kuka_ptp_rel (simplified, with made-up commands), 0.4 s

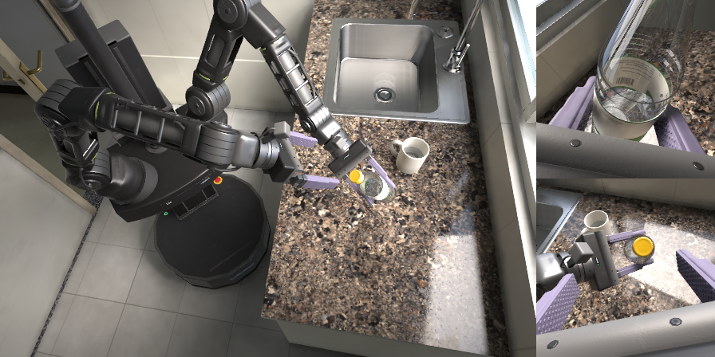R joints -65 35 -33 77 40 47 123, 508 269 335, 26 73 -64, 96 -29 7, 110. L joints 23 5 -4 128 -27 -26 143, 595 406 157, 91 12 -39, -13 -82 -55, 58. Torso joints 539. Camera 811 -9 1001, -45 21 -87, 57 81 -10

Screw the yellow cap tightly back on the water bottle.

R: PTP_REL {A1 0.14, A2 0.04, A3 -0.02, A4 -0.21, A5 0.01, A6 0.19, A7 -0.04}
L: PTP_REL {A1 -5.16, A2 7.24, A3 1.89, A4 -5.94, A5 19.47, A6 2.73, A7 -1.14}
L: GRIP(54.4)
